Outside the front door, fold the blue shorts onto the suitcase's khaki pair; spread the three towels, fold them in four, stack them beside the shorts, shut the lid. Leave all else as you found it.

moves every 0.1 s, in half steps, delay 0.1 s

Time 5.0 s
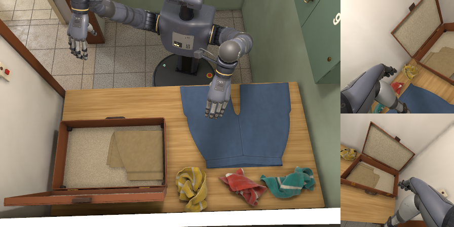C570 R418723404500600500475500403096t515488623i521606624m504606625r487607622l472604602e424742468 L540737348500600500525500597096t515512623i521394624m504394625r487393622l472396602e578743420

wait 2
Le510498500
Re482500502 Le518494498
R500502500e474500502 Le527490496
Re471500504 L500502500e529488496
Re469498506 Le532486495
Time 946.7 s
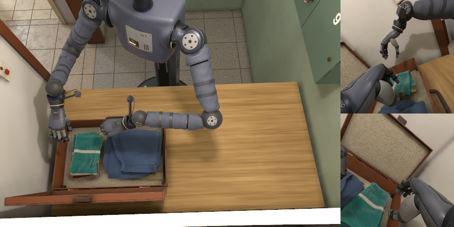C570 R380794332506594466502466406050t515514624i521579625m504579625r487580621l472582609e370790444 L423805343460591506589538526013t515473624i515434625m506456574r490460566l479461560e544766341

R508498534497500501500 L533460472496478502500
R509498544496500499500 L541450465495472504500
R508498549496500499500 L545448463495470504500
R508500546496500499500 L545448463495470504500
R507502543496500499500 L543448461495470504500
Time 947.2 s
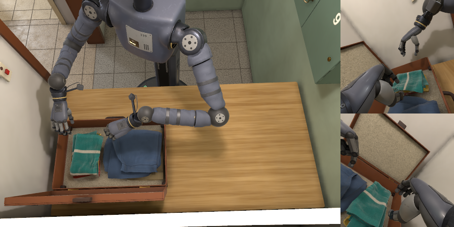C570 R381794341506593463502463407050t515514624i521579625m504579625r487580621l472582609e370791454 L431795335457590494581541542013t515473624i515434625m506456574r490460566l479461560e552767344

R506502541497500501500 L542450459495470504500
R505502535497500501500 L544450457495470504500
R506504533 L544452457495468504500e521484502
R506506531 L544452457495468504500
R506506531498500499500e511502534 L542452456496468502500
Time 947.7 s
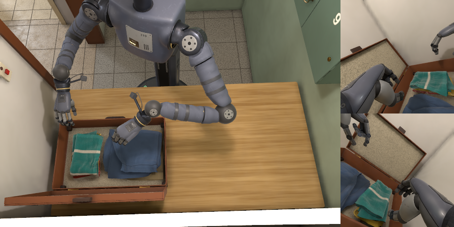C570 R383794352506592460502460408050t515514624i521579625m504579625r487580621l472582609e370790466 L443781323458588478564546562013t515473624i515434625m506456574r490460566l479461560e559765347

R504506529 L542452456496468502500
R507506529497500501500 L542452456495468504500
R505506528 L545452455495468504500
R505506528 L544454457494470501500
R503504524 L533462465494474501500
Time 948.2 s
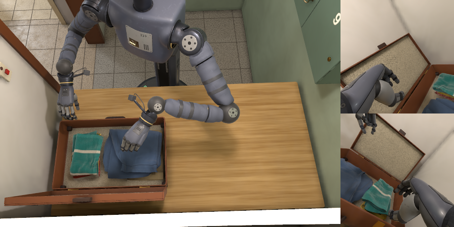C570 R385796360506591458502458409050t515514624i521579625m504579625r487580621l472582609e373790476 L455768310463585463541551576013t515473624i515434625m506456574r490460566l479461560e562762346

R503504517498500499500 L521474476496482502500
R502502508 L511486488499490502500
L503496495
hold
hold
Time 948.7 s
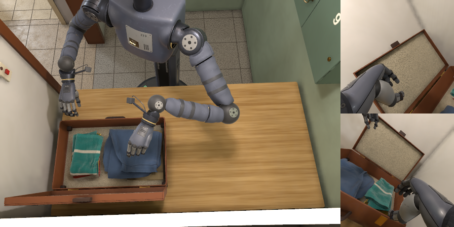C570 R385797364506590458502457410050t515514624i521579625m504579625r487580621l472582609e374789481 L461762304468584456529553580013t515473624i515434625m506456574r490460566l479461560e561761345

hold
hold
B498500496
B490500483
B480501466
R500498507 L500496507 B471501450
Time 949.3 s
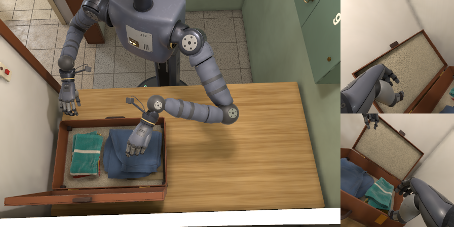C570 R385797366506591458500458409050t515514624i521579625m504579625r487580621l472582609e375789484 L459762305468584457531553579013t515473624i515434625m506456574r490460566l479461560e560761345

R499496512 L499494512 B465502440
B461502434
L501498503 B460502434
R501500498 L501500498 B464502440
B470502449
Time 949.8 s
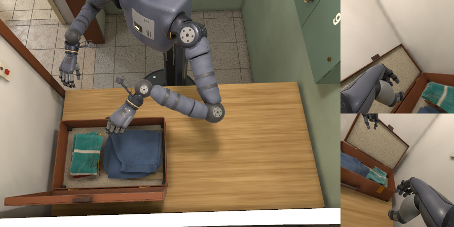C570 R378797406496590457480458412050t515514624i521579625m504579625r487580621l472582609e395789522 L437762330459584464547553570013t515473624i515434625m506456574r490460566l479461560e544761346

L501502496 B479501464
R499502494 B489500483
L500504493
R500502490 L500504490
hold
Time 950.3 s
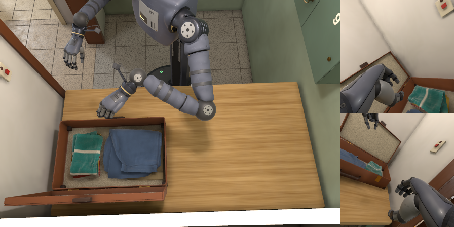C570 R379796427491590458470457415050t515514624i521579625m504579625r487580621l472582609e409789540 L429761345455584469555553564013t515473624i515434625m506456574r490460566l479461560e536761348

hold
hold
hold
hold
L499500494t500502500i500498500
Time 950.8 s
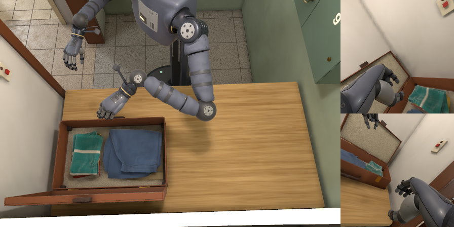C570 R379797426491590458470457414050t515514624i521579625m504579625r487580621l472582609e408789540 L429762344455584469555553564013t515473624i515434625m506456574r490460566l479461560e537761348

L500488483500498500500
L501472467502494501500
L502458443503490499500
L500448425504488501500
L498442417504486501500
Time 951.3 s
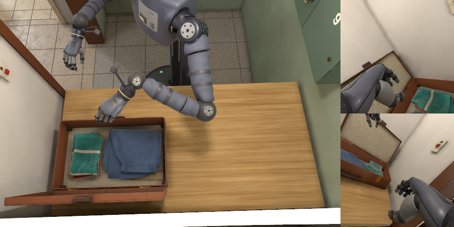C570 R379797426491590458470458414050t515514624i521579625m504579625r487580621l472582609e408789540 L429757336456584469552552567016t515475624i516432625m506456574r490460566l479461560e536758346

L500440418504486501500
L500440421502486501500
L500440421502486501500
L499442420504486501500e473464487
L500442418504486501500
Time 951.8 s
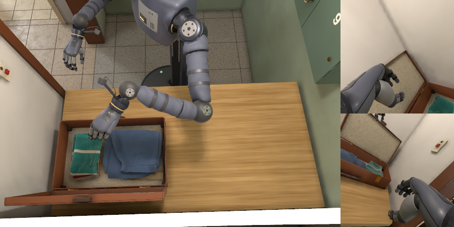C570 R379797425491590458470458414050t515514624i521579625m504579625r487580621l472582609e408789540 L429741314460585466543550575016t515475624i516432625m506456574r490460566l479461560e531750343

L499442420502486501500
L499444422502486501500
L499450427503486502500
L499458434507482504500
L498472443508478506500
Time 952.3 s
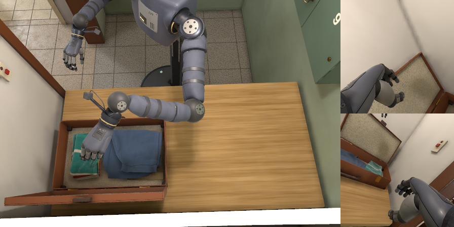C570 R379797425491590458470458414050t515514624i521579625m504579625r487580621l472582609e408789540 L429726293464586465533547582016t515475624i516432625m506456574r490460566l479461560e521741340

L496482452509474508500
L496488456510472509500
L495490458510470509500
L495490458510470509500
L494490459510472509500
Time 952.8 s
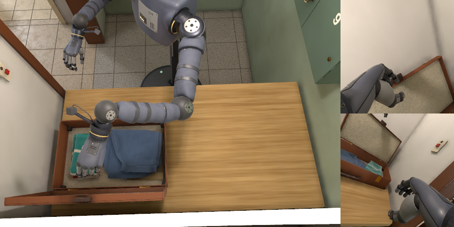C570 R379797425491590458470458414050t515514624i521579625m504579625r487580621l472582609e408789540 L428721279466587465508540591016t515475624i516432625m506456574r490460566l479461560e510735340

L494492459512472508500
L495492461510474507500
L499494463506480506500
L499498466504486505500
L501502467
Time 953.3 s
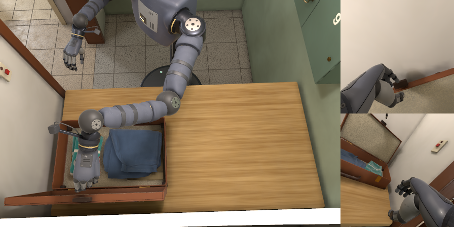C570 R379797425491590458470458414050t515514624i521579625m504579625r487580621l472582609e408789540 L427719268467588466484530594016t515475624i516432625m506456574r490460566l479461560e498727343

L501504467
L501506469
L500504471
L501504477
L501504484
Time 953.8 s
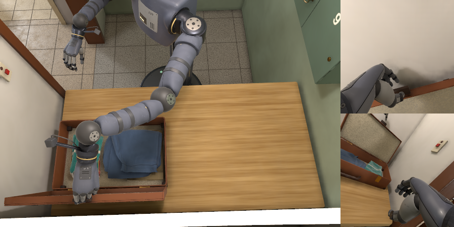C570 R379797425491590458470458414050t515514624i521579625m504579625r487580621l472582609e408789540 L427720259468588466481529594016t515475624i516432625m506456574r490460566l479461560e493723344

L500500493
hold
L500500500
hold
hold
L499508497
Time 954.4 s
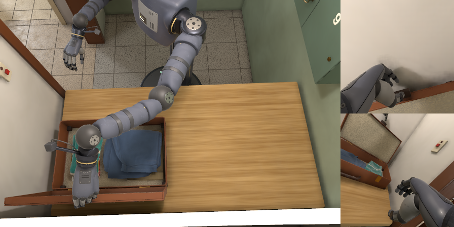C570 R379797425491590458470458414050t515514624i521579625m504579625r487580621l472582609e408789540 L427720257467588466481529594016t515475624i516432625m506456574r490460566l479461560e492722345

L502516494
L500522493
L502524494
L499526497
L500524500
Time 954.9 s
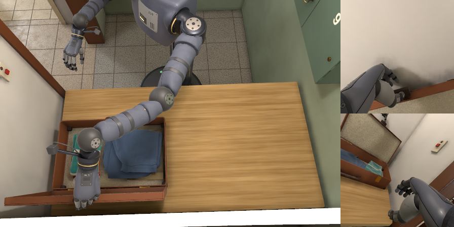C570 R379797425491590458470458414050t515514624i521579625m504579625r487580621l472582609e408789540 L427725256467588466481529594016t515475624i516432625m506456574r490460566l479461560e493724344

L501518503
L501516503
L501510503
L500506500
hold
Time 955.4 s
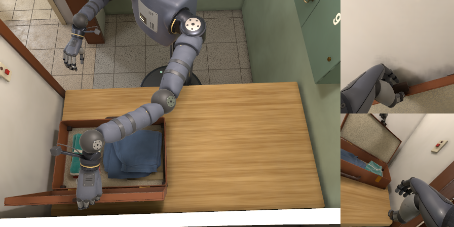C570 R379797425491590458470458414050t515514624i521579625m504579625r487580621l472582609e408789540 L427729256467588466481529594016t515475624i516432625m506456574r490460566l479461560e494728344

hold
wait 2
Lt500496500i500503500
Li500504500
Lt500496500i500504500
Lt500501500i500504500
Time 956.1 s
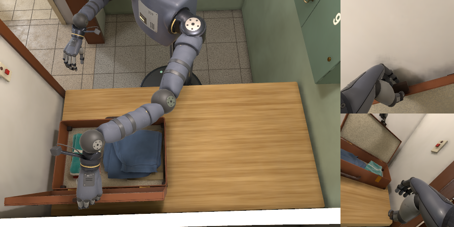C570 R379797426491590458470458414050t515514624i521579625m504579625r487580621l472582609e408789540 L427730256467588466481529594013t515473624i516435625m506456574r490460566l479461560e494728344

Li500504500
Li500505500
Li500505500
Li500505500
Li501505500
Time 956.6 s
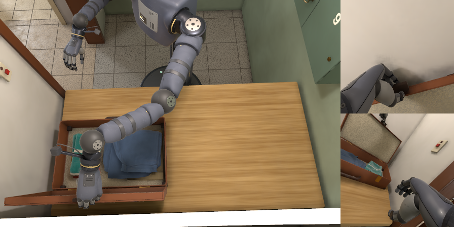C570 R379797425491590458470458414050t515514624i521579625m504579625r487580621l472582609e408789540 L427730256467588466481529594010t515474624i516441626m506456574r490460566l479461560e494728344

Li501505500
Lt500495499i501506498
Lt501481495i503518492m500500498r500500498l500500498
Lt503468488i506528484m500500497r500500497
Lt503464486i506531482m500500497l500500497
Lt504464485i507532482m500500497r500500497
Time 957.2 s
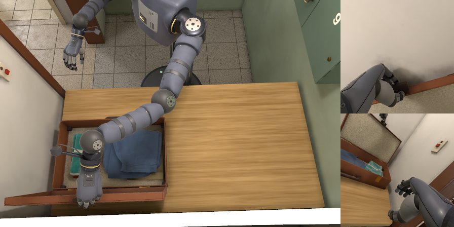C570 R379797425491590458470458414050t515514624i521579625m504579625r487580621l472582609e408789540 L427730256467588466481529594008t515473624i516445625m506456572r490460564l479460558e494728344

Lm500500497r500500497l501499498
Lm500500497r500500497l501499498
L500502500m500500497r500500497l501499498
Lm500500497l500500498
Lm500500497r500499497l500500498
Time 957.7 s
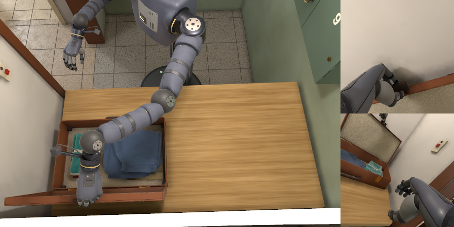C570 R379797425491590458470458414050t515514624i521579625m504579625r487580621l472582609e408789540 L427730256467588467481528594007t516472624i516445625m506456568r490460560l479459555e494728344

hold
Lm500500497l500500498
hold
Lm500499498r499499499l500499498
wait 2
L501500506r500499499e512504496
L500498514496502502500
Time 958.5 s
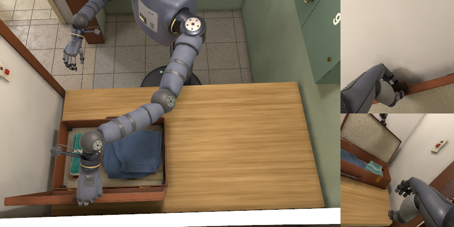C570 R379797425491590458470458414050t515514624i521579625m504579625r487580621l472582609e408789540 L427730256467588467481528594007t516472624i516445625m507455563r490458557l478458551e494728344

L500496524493502503500
L499496533493504503500
L501496542495504504500
L501496549495504504500
L500498550493504503500
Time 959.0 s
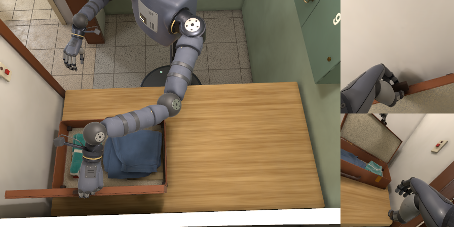C570 R379797425491590458470458414050t515514624i521579625m504579625r487580621l472582609e408789540 L427729263464587465482530594007t515472624i516445625m507455563r490458556l478458551e500733342

L500500550493506503500
L501502549495506504500
L500502550495506504500t503470488i506529485r500499499
L500504550495506504500t503469487i506530484
L500506550495506504500t504467486i507531483e527518499
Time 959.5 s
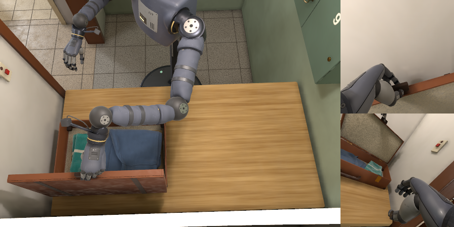C570 R379797425491590458470458414050t515514624i521579625m504579625r487580621l472582609e408789540 L426728277459583463485534593002t516469623i517448624m507455563r490458556l478458551e507740342

L501508549495506504500
L501510549493506503500t504466485
L501512549493506503500
L501512549494506501500
L500512543494506501500
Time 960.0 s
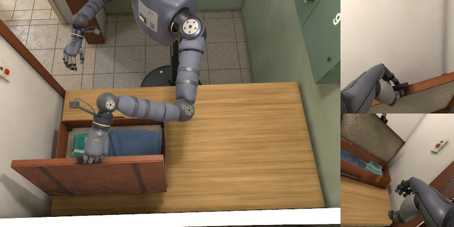C570 R379797426491590458470458414050t515514624i521579625m504579625r487580621l472582609e408789540 L426730291455579460489540591003t516470624i517449625m507455563r490457555l478458551e513746342

L501512534496504502500
L501510527496504502500
L502508518
L502504508
Lt504464484i506528484
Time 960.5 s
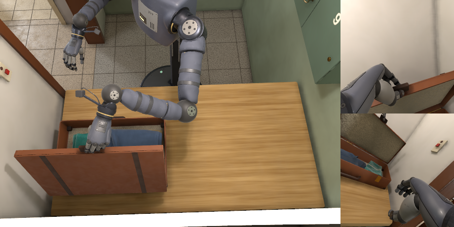C570 R379797426491590458470458414050t515514624i521579625m504579625r487580621l472582609e408789540 L426733300452577458492544589003t516470624i517450624m507455563r490457555l478458551e516750343

hold
hold
L501504506500502500500
L503506514497502501500
L502510526494504501500
L503514536494504501500
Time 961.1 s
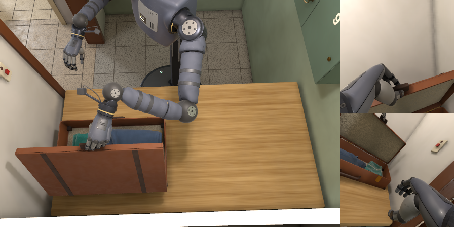C570 R379797426491590458470458414050t515514624i521579625m504579625r487580621l472582609e408789540 L425733303451576457492545589003t516470624i517450625m507455563r490457555l478458551e516750343

L501520544493506503500e518512502
L502522547492506502500e517514504
L502524550490506500500
L502526550489506502500
L504528548489506502500
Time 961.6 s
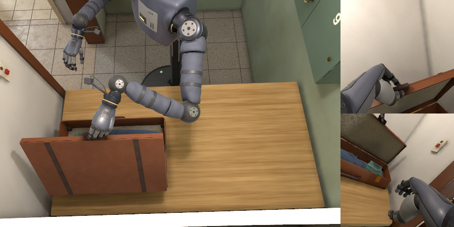C570 R378797425491590458470458414050t515514624i521579625m504579625r487580621l472582609e408789540 L425739315448572453496553585003t516471624i517451624m507455563r490457555l478458551e519755344

L504530548489506502500t504463483i505526485
L503530546490506500500
L503532546490506500500
L503532546490506500500
L503534546488506499500e509516508
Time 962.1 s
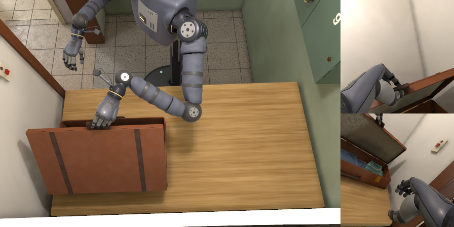C570 R378797426491590458470458414050t515514624i521579625m504579625r487580621l472582609e408789540 L425747328445566449499561579003t516471624i517451624m507455563r490457555l478458551e522761347

L503534543489506498500
L504536541489504498500
L504538541489504498500
L504538541489504495500
L505540539489502495500
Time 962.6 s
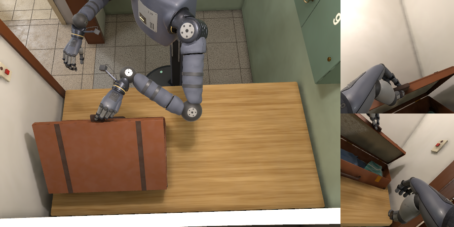C570 R378797425491590458470458414050t515514624i521579625m504579625r487580621l472582609e408789540 L424757339444561444503569572003t516471625i518451624m507455563r490457555l478458551e523767350

L503540538489502498500i505525486
L504542537489504498500e502518511
L504544537489504495500e503516509
L504544534489502495500e501518513
L505544532491502496500e502520516
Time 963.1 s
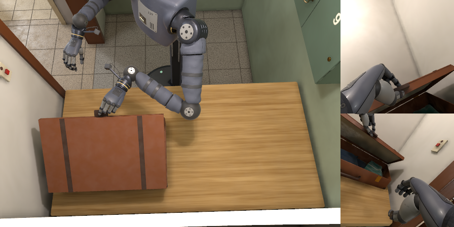C570 R378797425491590458470458414050t515514624i521579625m504579625r487580621l472582609e408789540 L424768349445556438507577564003t516472625i517451624m507455563r490457555l478458551e522773354

L505540528491502496500e503518514
L506534523492502497500i505524487e502516511
L507526519495502497500
L505518513497502498500
L507508507
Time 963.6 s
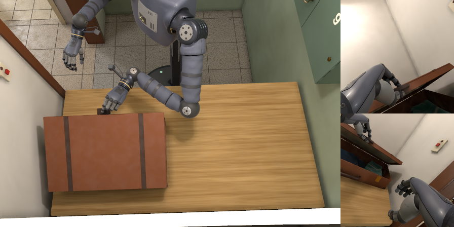C570 R378797425492590458470458414050t515514624i521579625m504579625r487580621l472582609e408789540 L424778354445553435510581557004t516472625i517451624m507455563r490457555l478458551e522778358

hold
L506498502
hold
L506498502
L506504506499500497500
L504512512
L503522517497502498500
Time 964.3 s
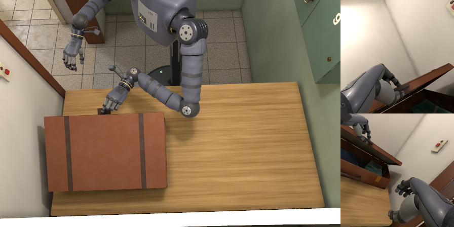C570 R378797425491590458470458414050t515514624i521579625m504579625r487580621l472582609e408789540 L424779355446552434510582556004t516471625i517451624m507455563r490457555l478458551e522779358

L504532519493504496500
L504540522492502494500
L503544524491502496500e497512512
L504548522491502496500e497512512
L504548522492502494500e497514515
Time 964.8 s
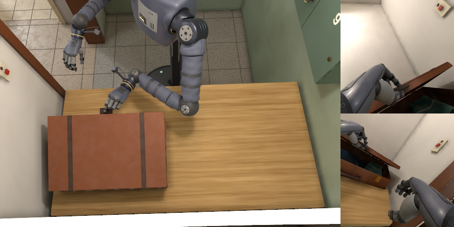C570 R378797425491590458470458414050t515514624i521579625m504579625r487580621l472582609e408789540 L423789360446548431513586549004t516471625i517450624m507455563r490457555l478458551e521783362

L503550521492502494500e496516517
L504550519492502494500e496516517
L503548517494502494500e497514515
L504546515494502494500e497512515
L504542512494502494500
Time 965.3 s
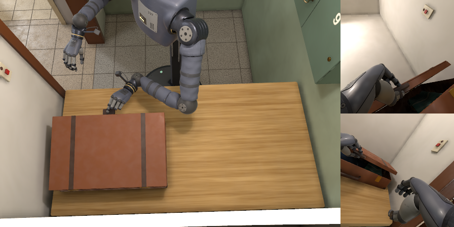C570 R378797425491590458470458414050t515514624i521579625m504579625r487580621l472582609e408789540 L423802363447542427516590541004t516471625i517450625m507455563r490457555l478458551e520787366

L504538512496500495500
L503534509496500495500
L503530509499502494500
L504524508499502494500
L503520507
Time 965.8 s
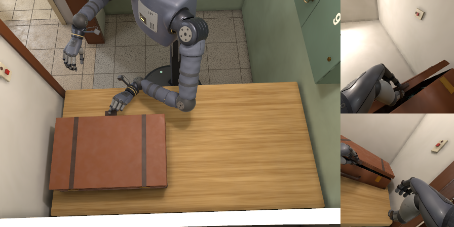C570 R378797425491590458470458414050t515514624i521579625m504579625r487580621l472582609e408789540 L423811365448538424518592534004t516471624i517450625m507455563r490457555l478458551e518790370

L503516507501500496500
L504514505
L504514505503500495500t505462482i505525486
L504512505503500495500
L504508505
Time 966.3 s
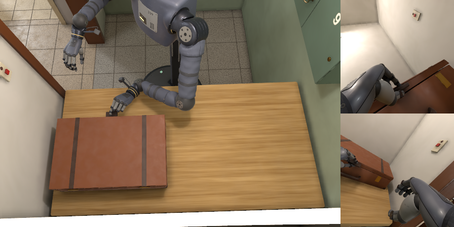C570 R378797425491590458470458414050t515514624i521579625m504579625r487580621l472582609e408789540 L423815365448536422519593530004t516471624i517449625m507455563r490457555l478458551e517791372

L504508505
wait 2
Li506528485
hold
L502506504503500495500
L503508502
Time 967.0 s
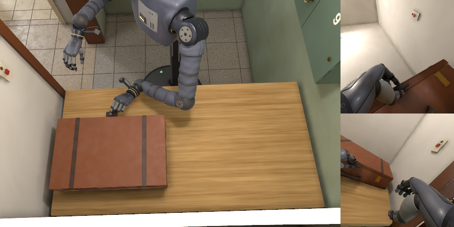C570 R379797425491590458470458414050t515514624i521579625m504579625r487580621l472582609e408789540 L423816366448536422519593530003t516470624i517448625m507455563r490457555l478458551e517792372

hold
L503510502
L503512502
hold
L503514502
hold
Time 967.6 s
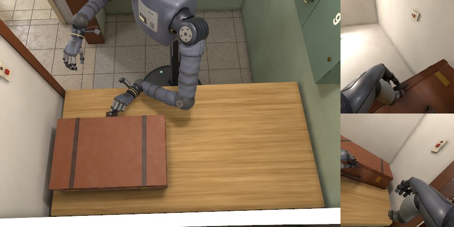C570 R379797426491590458470458414050t515514624i521579625m504579625r487580621l472582609e408789540 L423816366448535422519594529003t516469624i516447625m507455563r490457555l478458551e517792373

L503512499
L503512499
hold
Lt503473489i504524489
L503508499t501490497i501508497
L503506499t500501500i500499500
L499502497t500502500i499499500e497496493
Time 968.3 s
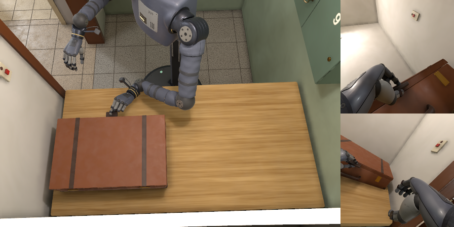C570 R379797426491590458470458414050t515514624i521579625m504579625r487580621l472582609e408789540 L423817366448536422519593530004t516468624i516444626m507455563r490457555l478458551e517792373

L498500496t500504500i500498500
Lt500504500i500498499
L499500497t499510500i499486499m500502503r500502504l500501504
L500500500t499507500i499484498m500501503r500501503l500501503
Lt499503500i499488499m500501507r500502507l501502506
